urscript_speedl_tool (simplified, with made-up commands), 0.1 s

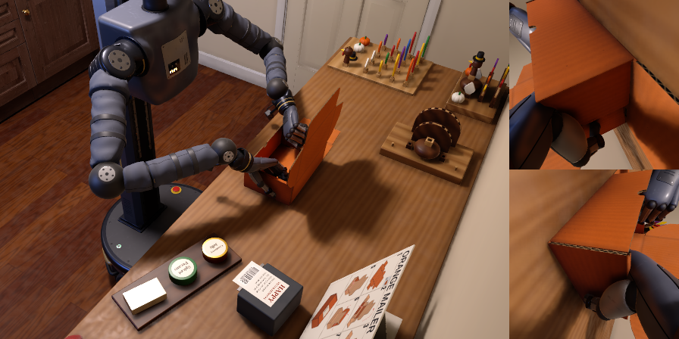R 119 1089 1074, 55 72 -41, 51 10 85, 17, tips 15 38 123, 21 72 124, 4 69 124, -13 70 121, -27 79 110. L 243 1065 1265, 84 39 -37, 43 -7 90, 0, tips 18 -36 106, 20 -50 106, 6 -45 63, -10 -43 56, -22 -42 51. Base. Camera 1118, 4 68 73, 100 -6 0

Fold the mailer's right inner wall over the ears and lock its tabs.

right: speedl(in_tool([-0.016, -0.001, -0.017, 0.00, 0.00, 0.00]), a=5)
right: rq_move(255)
right: set_thumb([0.000, 0.000, 0.000])
right: set_index([0.000, 0.000, 0.000])
right: set_middle([0.000, 0.000, 0.000])
right: set_ring([0.000, 0.013, 0.000])
right: set_little([0.000, 0.000, 0.000])
left: speedl(in_tool([0.000, 0.000, 0.000, 0.00, 0.00, 0.00]), a=5)
left: rq_move(255)
left: set_thumb([0.000, 0.000, 0.000])
left: set_index([0.000, 0.000, 0.000])
left: set_middle([0.000, 0.000, 0.000])
left: set_ring([0.000, 0.000, 0.000])
left: set_little([0.000, 0.000, 0.000])
set_base([0.000, 0.000, 0.00])
